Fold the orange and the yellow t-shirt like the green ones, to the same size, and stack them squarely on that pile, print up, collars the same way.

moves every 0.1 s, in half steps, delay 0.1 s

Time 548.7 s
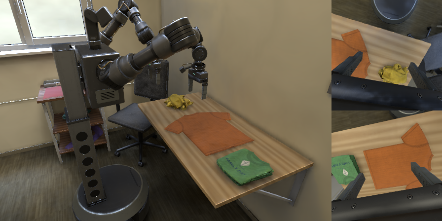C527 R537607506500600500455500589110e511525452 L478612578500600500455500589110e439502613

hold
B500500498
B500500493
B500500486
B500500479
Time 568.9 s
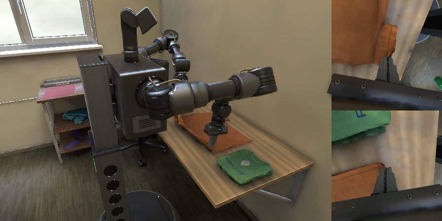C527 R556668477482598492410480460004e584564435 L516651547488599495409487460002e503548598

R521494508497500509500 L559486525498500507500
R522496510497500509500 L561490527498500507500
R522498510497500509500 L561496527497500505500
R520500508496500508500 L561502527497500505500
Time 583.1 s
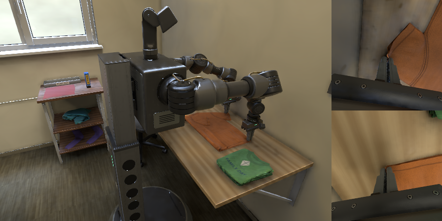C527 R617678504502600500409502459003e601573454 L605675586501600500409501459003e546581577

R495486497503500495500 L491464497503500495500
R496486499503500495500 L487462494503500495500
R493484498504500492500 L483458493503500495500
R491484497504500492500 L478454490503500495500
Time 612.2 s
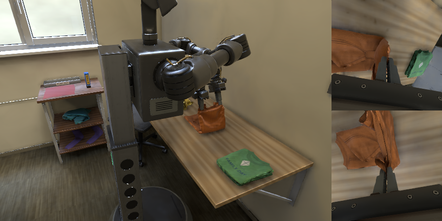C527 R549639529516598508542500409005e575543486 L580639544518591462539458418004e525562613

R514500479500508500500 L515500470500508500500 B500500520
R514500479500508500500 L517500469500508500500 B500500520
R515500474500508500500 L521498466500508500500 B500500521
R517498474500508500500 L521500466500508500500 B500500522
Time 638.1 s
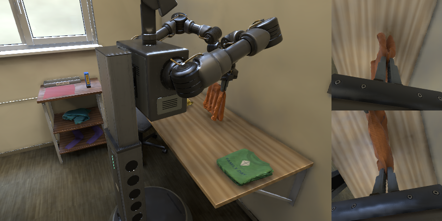C527 R582613536494598516595500530006e596526466 L572613567502600494595500531006e518526600

R529500499500470500500 L496500489497470499500
R527498500500470500500 L496500487498470501500
R527498500500470500500 L498498486498470501500
R528500502502470499500 L500498485500470500500
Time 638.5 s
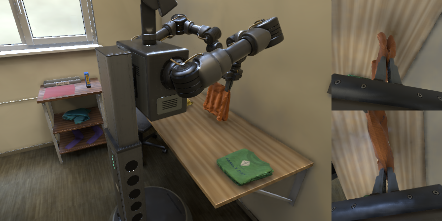C527 R588613536491598515587501549006e596526466 L571613565504600493587500550006e518528601

R528500502500470500490e492492509 L501500483500470500500
R527500504500470500500e491492511 L501500483500470500500
R527500504500470500500e490494514 L499500484500470500500
R525500505500470500500 L499500484499470498500
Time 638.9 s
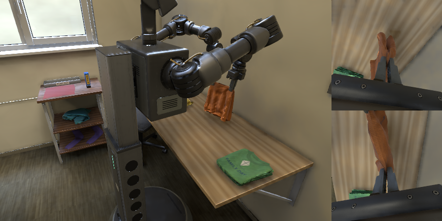C527 R593613537488598513575500567006e594525468 L571613562505600495574500567006e519529600

R525498505499470498500 L500500481499472498500e505490490
R523498505499472498500 L502498480498472501500e505478484
R523500505500472500500 L502498480498472501500e507482483
R521500506500474500500 L502500480500474500500
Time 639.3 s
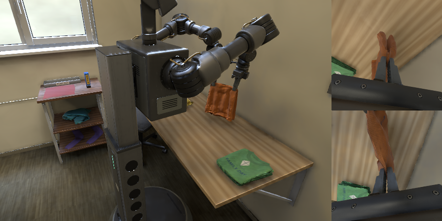C527 R597613538486599510562500579006e592524471 L572613558507600495561500579006e520527598

R519500507500476500500 L503500482499476498500
R513500506500480500500 L502500487500480500500
R511500503502484499500 L501498491500484500500
R507498502502488499500 L501498491500488500500
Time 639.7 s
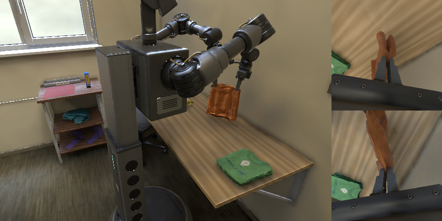C527 R601613539484598508548500587006e590524475 L572613555508600496548500587006e522527596

R506500500500490500500 L501500491500490500500
L501500496
hold
hold
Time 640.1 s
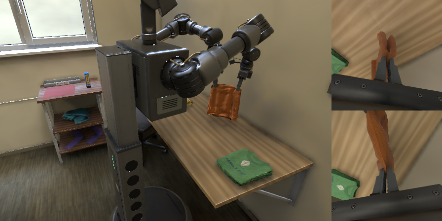C527 R602613539484598508544500590006e589524476 L572613554508600497544500590006e523527595

hold
hold
hold
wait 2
B500500496
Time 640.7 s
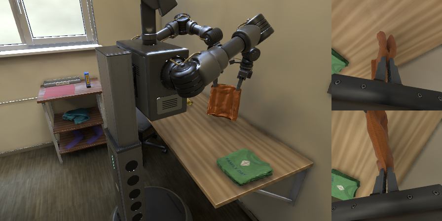C527 R602613540484598508544500590006e589524476 L572613554508600496544500590006e523527595

R500498500 B499500486
B497500472
R503498495 L501498496 B496500460
L502498493 B495500450
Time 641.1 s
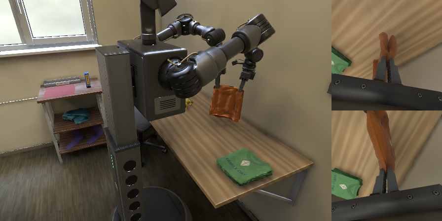C527 R605613532485598508549500587006e589524471 L576613548508600496549500587006e527527593

B495500440
R499500498 B494500433
R499500498 L499500498 B493500430
B493500426
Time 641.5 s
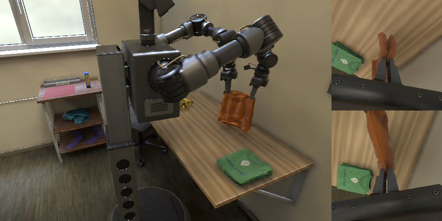C527 R611613504486598511564500577006e584524449 L586613525507600495564500577006e545527579

B493500426
B493501427
R500500500500502500500 B494500430
B495500437
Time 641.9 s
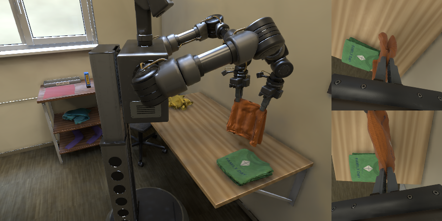C527 R611613469489598514580500560006e572524422 L591613496505600493580500560006e564527558

B495500445
B495500454
R499498503 L499498503 B496500466
R499498504 B498500478
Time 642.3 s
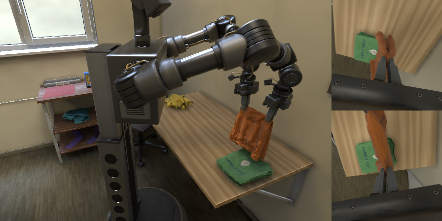C527 R607613446492598516589500547006e560524404 L591613475504600493588500547006e575527539

L499500504
R502500506498500501500 L502500506
hold
hold
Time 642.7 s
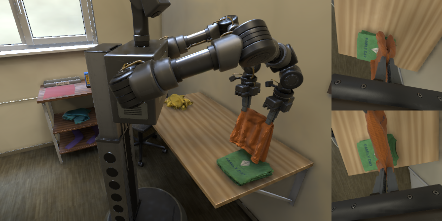C527 R606613443492598515590501544006e557524401 L591613472504600492589500545006e577527535

hold
hold
hold
hold
